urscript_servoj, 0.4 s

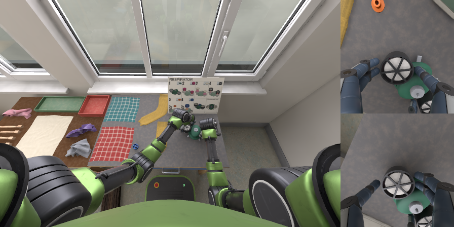R joints -2 -7 108 -31 -75 -128, 461 -262 808, 0 0 -100, -66 75 0, 74, tips 0 -46 145, 12 45 147, -12 46 147. L joints -35 16 80 20 -61 148, 508 -123 808, 0 0 -100, 45 -89 0, 75, tips 0 46 146, 12 -46 147, -12 -46 147. Torso joints 641. Base. Head 0 57. Camera 103 -1 1633, 54 0 -84, 0 -100 0
servoj([-0.0395, -0.1279, 1.8843, -0.5437, -1.3081, -2.2347]) # right
rq_move(105) # right
set_thumb([0.000, -0.046, 0.145]) # right
set_index([0.012, 0.045, 0.147]) # right
set_middle([-0.012, 0.046, 0.147]) # right
servoj([-0.6181, 0.2782, 1.4011, 0.3500, -1.0671, 2.5778]) # left
rq_move(103) # left
set_thumb([0.000, 0.046, 0.146]) # left
set_index([0.012, -0.046, 0.147]) # left
set_middle([-0.012, -0.046, 0.147]) # left
set_torso([0.641])
set_base([0.000, 0.000, 0.0000])
set_head([0.0017, 0.9992])

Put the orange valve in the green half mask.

servoj([-0.0410, -0.1276, 1.8976, -0.5426, -1.3201, -2.2405]) # right
rq_move(95) # right
set_thumb([0.000, -0.049, 0.145]) # right
set_index([0.012, 0.048, 0.147]) # right
set_middle([-0.012, 0.048, 0.147]) # right
servoj([-0.6184, 0.2783, 1.4450, 0.3420, -1.1080, 2.5950]) # left
rq_move(95) # left
set_thumb([0.000, 0.048, 0.145]) # left
set_index([0.012, -0.048, 0.146]) # left
set_middle([-0.012, -0.048, 0.147]) # left
